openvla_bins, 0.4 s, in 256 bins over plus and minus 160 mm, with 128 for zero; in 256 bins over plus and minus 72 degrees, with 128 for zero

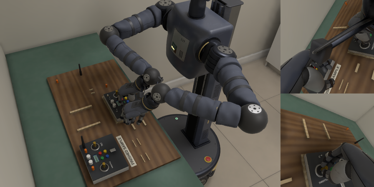R -68 55 1302, -6 72 69, -96 -23 16, 2, tips 13 36 124, 24 52 125, 6 56 125, -10 43 56, -22 42 51. L -27 116 1148, -1 72 69, 98 13 -12, 23, tips 15 -28 125, 23 -66 126, 7 -66 125, -10 -40 66, -22 -39 60. Base. Camera 1018, 1 -72 -69

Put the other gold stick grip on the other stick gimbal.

128 128 128 128 128 128 29 127 120 129 129 133 128 128 135 129 128 128 128 128 128 128 128 128 128 128 128 128 60 128 128 128 128 128 128 128 128 128 128 128 128 128 128 128 128 128 128
